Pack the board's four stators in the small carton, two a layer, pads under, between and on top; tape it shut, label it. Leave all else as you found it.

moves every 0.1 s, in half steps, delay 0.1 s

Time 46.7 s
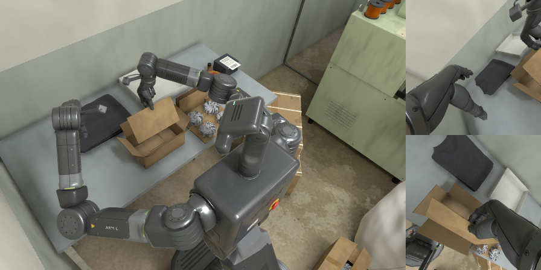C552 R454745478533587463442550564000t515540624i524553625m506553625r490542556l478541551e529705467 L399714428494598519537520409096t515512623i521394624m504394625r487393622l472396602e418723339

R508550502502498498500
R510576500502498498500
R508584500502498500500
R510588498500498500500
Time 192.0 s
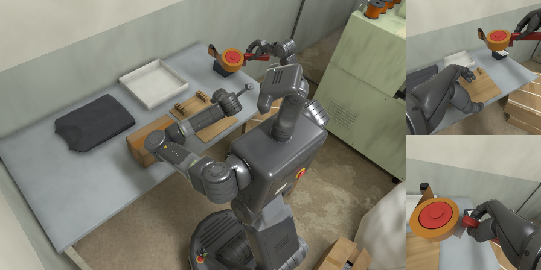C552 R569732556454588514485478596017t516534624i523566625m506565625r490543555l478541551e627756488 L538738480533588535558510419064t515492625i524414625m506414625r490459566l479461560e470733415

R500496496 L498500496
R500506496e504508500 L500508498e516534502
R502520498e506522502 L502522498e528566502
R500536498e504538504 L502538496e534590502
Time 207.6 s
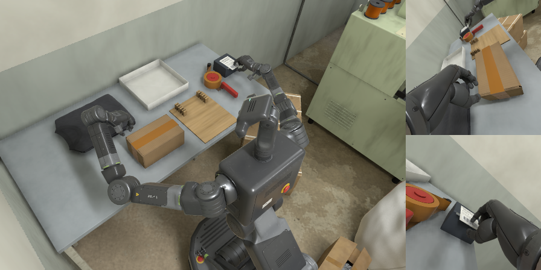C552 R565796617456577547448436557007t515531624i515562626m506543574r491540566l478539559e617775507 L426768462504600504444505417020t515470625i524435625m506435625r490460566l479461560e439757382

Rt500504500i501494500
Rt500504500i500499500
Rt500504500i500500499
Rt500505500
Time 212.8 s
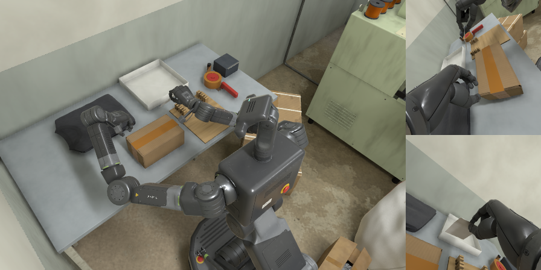C552 R472756499454572552453430554000t515542623i516555624m506544566r490542558l479541553e562784489 L425768461504600504444505417020t515470625i524435625m506435625r490460566l479461560e439757382

R435498402e424468461
R437498404502500502500e428444477
R449508424e446444490
R466518450e466460494
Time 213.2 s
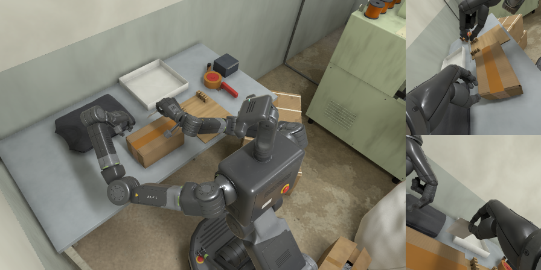C552 R459756480453571553454429553000t515542623i516555624m506544566r490542558l479541553e548775483 L425768461504600504444506417020t515470625i524435625m506435625r490460566l479461560e439757382

R486518476e486480498
R498506490500500500500
hold
hold
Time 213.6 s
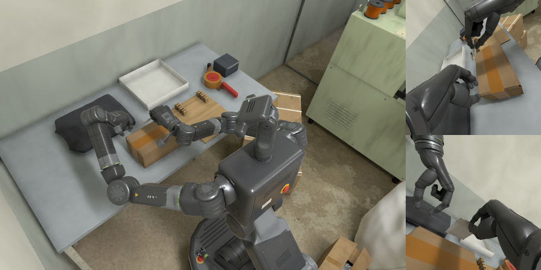C552 R455759475453570554454429553000t515542623i516555624m506544566r490542558l479541553e546773483 L425768461504600504444506417020t515470625i524435625m506435625r490460566l479461560e439757382

hold
hold
hold
R504500502
R506500504
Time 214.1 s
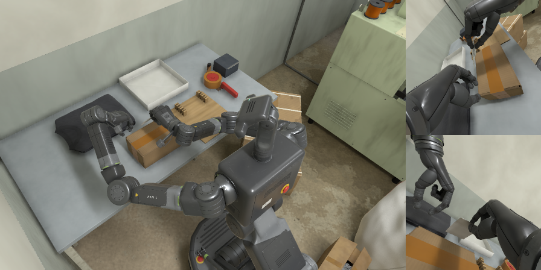C552 R455759475454571554454429553000t515542623i516555624m506544566r490542558l479541553e546773483 L425768461504600504444506417020t515470625i524435625m506435625r490460566l479461560e439757382

hold
hold
hold
R504518496e502498506
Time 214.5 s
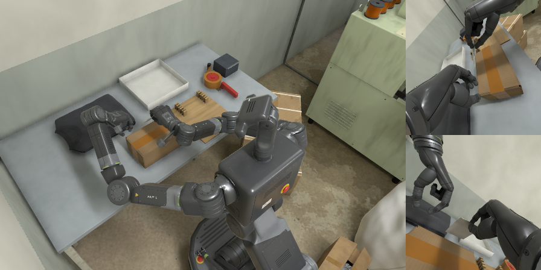C552 R456759476454571554454429553000t515542623i516555624m506544566r490542558l479541553e547773483 L425768461504600504444506417020t515470625i524435625m506435625r490460566l479461560e439757382

R508540492t500501500e506496512 L506498502
R514554488500502500500e510496514 L524502518
R518552484t500501500i499500500m500500501r500500501l500500501e508494512 L546506538
R520548480i500500501e506494510 L568512557
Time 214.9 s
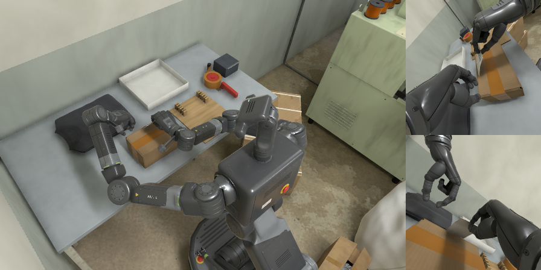C552 R457768473454570554454429554000t515542623i516555624m506544566r490542559l479541553e549772486 L429769465504600504444506417020t515470625i524435625m506435625r490460566l479461560e440758384

R522548478e504496508 L579516567
R522548476i500499500m500500501e506506500 L585516573500502500500
R522546476t500501500i500498499r500500501e506518494 L583518569
R520540480m500500501e508522490 L574526561
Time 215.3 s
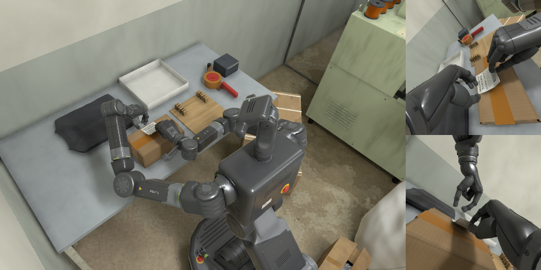C552 R461778469454570554454429554000t515542623i516556625m506544567r490542560l478541554e550773486 L444773479504600503444505418020t515470625i524435625m506435625r490460566l479461560e444761393

R516534484l501500501e506520492 L562538548
R510520490i500499500 L540548528
R504506496 L520554508
L506546498
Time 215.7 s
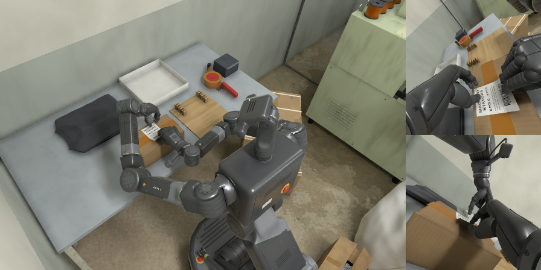C552 R463783467454570554454429554000t515542624i516556625m506544567r490542560l479541555e551776485 L453782486504600504444505418020t515470625i524435625m506435625r490460566l479461560e447766396

Rt500502499 L502532496
Rt501502499 L502516498
hold
R502500502m500500501 Lt500501500
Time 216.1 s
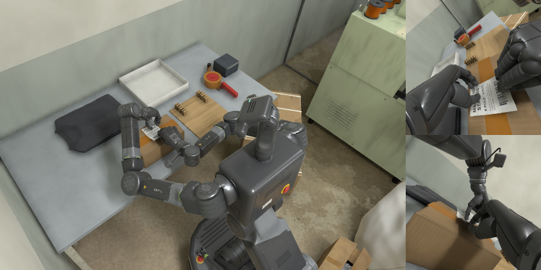C552 R463783467454570554454429554000t515542623i516556625m506544567r490542560l479541555e551776485 L453785485504600504444506417019t515470624i524435625m506435625r490460566l479461560e447768395

hold
Lt500502500
Rt500501500i500499500
Rt500499500i500500501m500500499 L504510500
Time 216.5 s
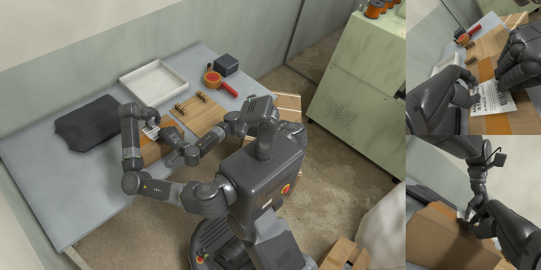C552 R463783467454571554454429554000t515542623i516556625m506544568r490542560l479541555e551776485 L453785485504600504444505417019t515470624i524435625m506435625r490460566l479461560e447768396

R510496490i500501500 L504508500t500502501
R524492476t500498500i500502500
R546482472t500501500i500499499
R566468487t500498500i500501500m500500501r500500501
